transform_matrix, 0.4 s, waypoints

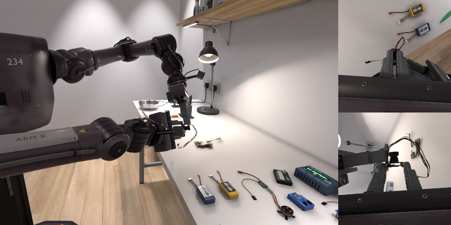R 493 318 881, 16 97 -21, 38 -25 -89, 31. L 504 347 904, 43 -23 -87, 23 -91 35, 5. Camera 728 -224 1114, -44 85 -29, 88 47 4
right matrix: 0.913 0.376 0.158 0.493 -0.063 -0.251 0.966 0.318 0.402 -0.892 -0.206 0.881; gripper: 0.031
left matrix: 0.876 0.226 0.427 0.504 0.346 -0.910 -0.229 0.347 0.337 0.349 -0.875 0.904; gripper: 0.005

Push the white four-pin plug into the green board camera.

right matrix: 0.913 0.374 0.164 0.494 -0.070 -0.251 0.965 0.318 0.402 -0.893 -0.203 0.882; gripper: 0.023
left matrix: 0.877 0.226 0.425 0.506 0.348 -0.908 -0.234 0.347 0.333 0.353 -0.874 0.904; gripper: 0.020
